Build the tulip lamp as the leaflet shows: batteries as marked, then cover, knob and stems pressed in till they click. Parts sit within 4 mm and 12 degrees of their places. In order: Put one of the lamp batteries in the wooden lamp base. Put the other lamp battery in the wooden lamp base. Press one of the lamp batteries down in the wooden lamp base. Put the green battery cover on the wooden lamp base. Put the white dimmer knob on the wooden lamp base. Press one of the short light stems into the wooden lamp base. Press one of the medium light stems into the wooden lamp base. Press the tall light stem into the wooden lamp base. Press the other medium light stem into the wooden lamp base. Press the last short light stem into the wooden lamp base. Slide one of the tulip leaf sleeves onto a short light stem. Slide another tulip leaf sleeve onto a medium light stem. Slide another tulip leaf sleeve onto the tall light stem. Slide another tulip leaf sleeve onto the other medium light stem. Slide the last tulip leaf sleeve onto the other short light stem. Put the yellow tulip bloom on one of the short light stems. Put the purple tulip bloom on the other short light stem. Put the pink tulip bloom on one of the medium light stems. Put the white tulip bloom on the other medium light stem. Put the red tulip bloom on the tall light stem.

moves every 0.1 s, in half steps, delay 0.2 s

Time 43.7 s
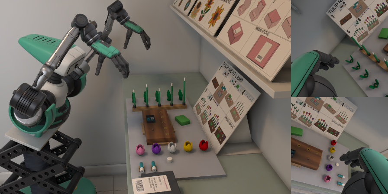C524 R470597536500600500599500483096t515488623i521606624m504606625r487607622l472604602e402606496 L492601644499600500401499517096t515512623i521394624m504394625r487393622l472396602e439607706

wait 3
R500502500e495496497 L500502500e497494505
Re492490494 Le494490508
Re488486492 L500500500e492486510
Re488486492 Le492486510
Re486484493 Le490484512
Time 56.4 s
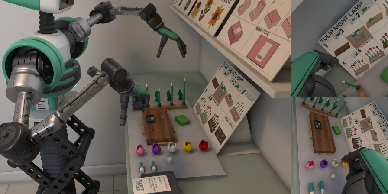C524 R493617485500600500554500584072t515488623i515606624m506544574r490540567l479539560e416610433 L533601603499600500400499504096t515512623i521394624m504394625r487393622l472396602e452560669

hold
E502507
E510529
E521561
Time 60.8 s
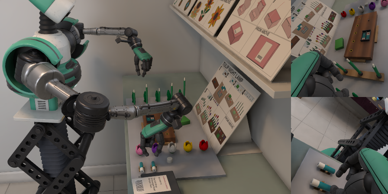C524 R508661492500600500400500502011t515528624i515566625m506544574r490540565l478539559e464597455 L497633630493600493432500573010t515472624i515436625m506456574r490460566l478461559e407586682

hold
hold
R500500500
R500504500
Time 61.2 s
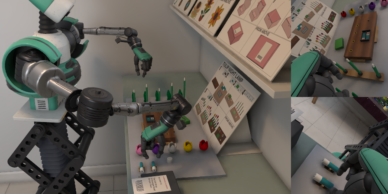C524 R508663492500600500400500491015t515526624i515568625m506544575r490540566l478539559e466595456 L496633630493600493432500573012t515472624i515434625m506456574r490460566l478461560e407585682

R500518498498502500500
R498532498498504500500
R498538498
R500532500
R500520500
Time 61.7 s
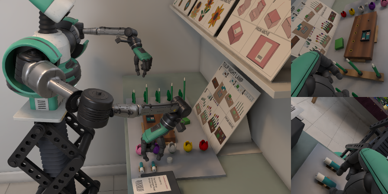C524 R508666492500600499400500492015t515526624i515568625m506544575r490540566l478539559e466596457 L496633630493600493432500573012t515472624i515434625m506456574r490460566l478461560e407585682

hold
hold
R500498500
hold
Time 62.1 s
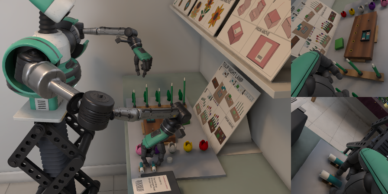C524 R508671492500600499400500493015t515526624i515568625m506544575r490540566l478539560e466598458 L497633630493600493432500573012t515472624i515434625m506456574r490460566l478461560e407585682

hold
R500498500
hold
R500498500
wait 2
Rt500503500i500496500
Rt500505500i500495500
Ri500494500
Rt500504500i501494500
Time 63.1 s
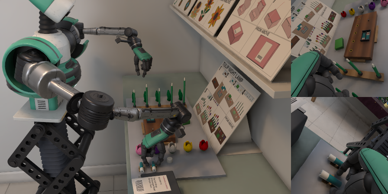C524 R508671492500600499400500493014t515526624i515567626m506544575r490540566l478539560e466598458 L497633630493600493432500573012t515472624i515434625m506456574r490460566l478461560e407585682

Rt500503500i501494500
Rt500503500i501494500
Rt500504500i501494500
Rt500502499i500496498m500500499
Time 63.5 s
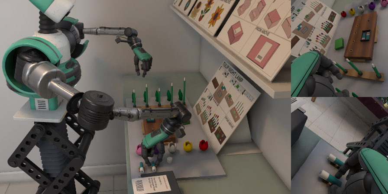C524 R508671492500600499400500493005t515532624i516559626m506544575r490540566l478539560e466598458 L497633630493600493432500573012t515472624i515434625m506456574r490460566l478461560e407585682

Rt501507498i501492497m500500497r500500498l501500498
Rt501511496i502489495r500500497
R500494500m500500497r500500497l501500497
R500476500t501512497i502489496m500500497r500500497
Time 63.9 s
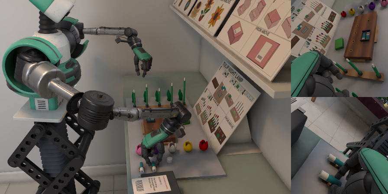C524 R508671492500600499400500493003t515532624i516557625m506544573r490540565l479539559e466598458 L496633630493600493432500573012t515472624i515434625m506456574r490460566l478461560e407585682

R500454500500508500500m500500497r500500497l501500497
R500438502500534500500m500500497r500500497
R501436512500562500500e485480472
R503452536500580500500m500500497r500501497l500500498e484488476
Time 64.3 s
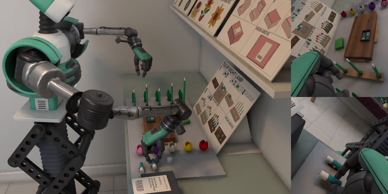C524 R509666492501600499400501495002t515533624i516557625m506544569r490540561l479539556e466597457 L497633630493600493432500573012t515472624i515434625m506456574r490460566l478461560e407585682

R502474562500588500500e486496481
R502492583502590502500m500500497l500501498
R502498589502590500500
R503500593502590500500m500501497r499501499l500501499
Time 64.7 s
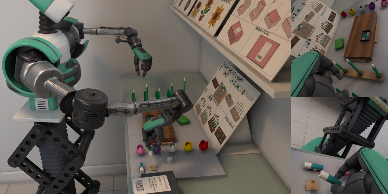C524 R509657498501600498410501543002t515533624i516557625m507544566r490540558l479539553e463594452 L496633630493600493432500573012t515472624i515434625m506456574r490460566l478461560e407585682

R501500593502592498500
R501500593502592498500e480502480
R501500591500590498500r500501499l500501499e484496482
R502502585498588496500e491492489 L500500500
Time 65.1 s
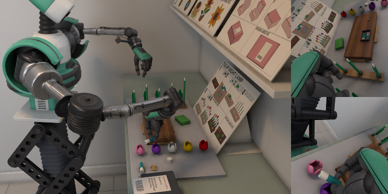C524 R509657519499600499459501591003t515533624i516557625m507545563r490541557l479540552e458597448 L497633630493600493432500573012t515472624i515434625m506456574r490460566l478461560e407586682

R503502577497586492500
R501502570495582489500
R499502570495578489500e516508518
R499502570495580489500
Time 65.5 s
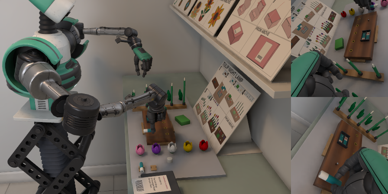C524 R510657533500600496511504599003t515533624i516557625m507545563r490542556l478541551e458595447 L497633630493600493432500573012t515472624i515434625m506456574r490460566l478461560e407585682

R501502572495582489500
R505500575493586487500
R505500577491588487500
R505500577491586487500
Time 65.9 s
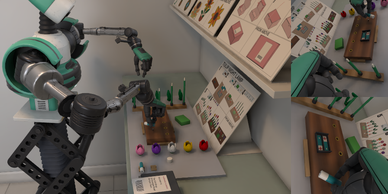C524 R510658546502600491561506579003t515533624i516557625m507545563r490542556l478541551e463599453 L497633630493600493432500573012t515472624i515434625m506456574r490460566l478461560e407586682

R503502573493582489500
R502502558493568489500e531524617
R500500542495550491500
R500498522494528495500
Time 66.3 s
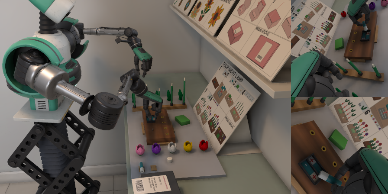C524 R511658560502599485595503531003t515533624i516557625m507545563r490542556l478541551e472607475 L497633630493600493432500573012t515472624i515434625m506456574r490460566l478461560e407586682

R499500510
R500500502498502498500
R500500500
hold
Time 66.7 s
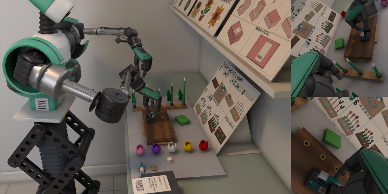C524 R511658566501598482600500508003t515533624i516557625m507545563r490542556l478541551e475609488 L497633630493600493432500573012t515472624i515434625m506456574r490460566l478461560e407586682

hold
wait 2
Rt502511496r500501499
hold
hold
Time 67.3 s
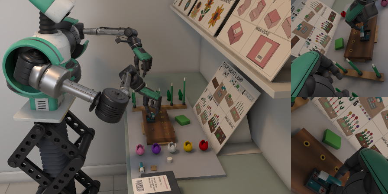C524 R511658566502598482600499508003t515533624i516557625m507545563r490542556l478541551e475609488 L497633630493600493432500573012t515472624i515434625m506456574r490460566l478461560e407586682

R500500500
hold
R500502500502500500500
R500508500508502501500
R500514500512504501500
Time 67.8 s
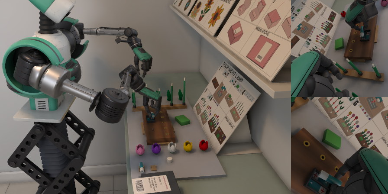C524 R511658566502598482600499508003t515533624i516557625m507545563r490543556l478541551e475609488 L497633630493600493432500573012t515472624i515434625m506456574r490460566l478461560e407586682

R500516500510504501500
R500514502
R500512502
R500508504
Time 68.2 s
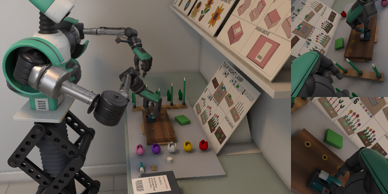C524 R511660567501599488600500506003t515533624i516557625m507545563r490543556l478541551e473611486 L497633630493600493432500573012t515472624i515434625m506456574r490460566l478461560e407586682

R500506502502500500500
R500506500504500500500
hold
hold
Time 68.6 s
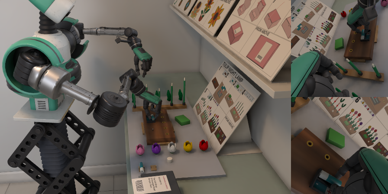C524 R511662567501599488600500506003t515533624i516557625m507545563r490543556l478541551e473612486 L497633630493600493432500573012t515472624i515434625m506456574r490460566l478461560e407586682

hold
Rt502508498i501493498
Rt500502499i500498499
Rt500499500i500501500
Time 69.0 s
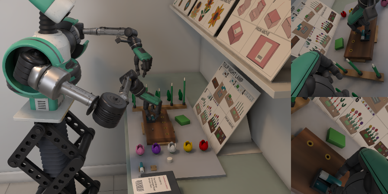C524 R511663567501599490600500506003t515533624i516557625m507545563r490543556l478541551e473612486 L497633630493600493432500573012t515472624i515434625m506456574r490460566l478461560e407586682

Rt500499500i500501500
Rt500498500i500502500
Rt500498500i500502500
Rt500494500i499508500m500500502r500499502l500499501
